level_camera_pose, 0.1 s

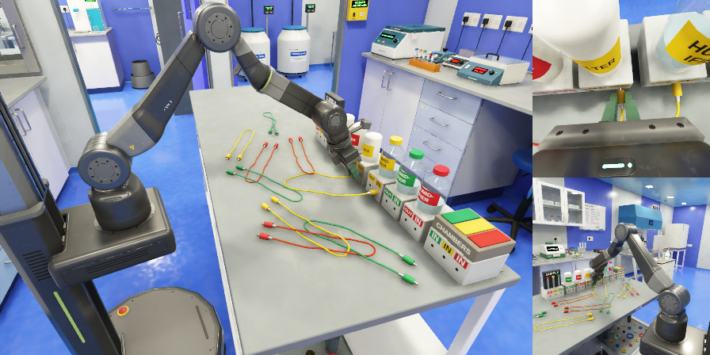R 269 509 834, 44 89 12, 26 0 -96, 13. Base. Camera 547, -1 53 85, 100 2 0
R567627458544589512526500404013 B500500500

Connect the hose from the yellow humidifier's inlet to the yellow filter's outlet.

R571627459548587513526500404000
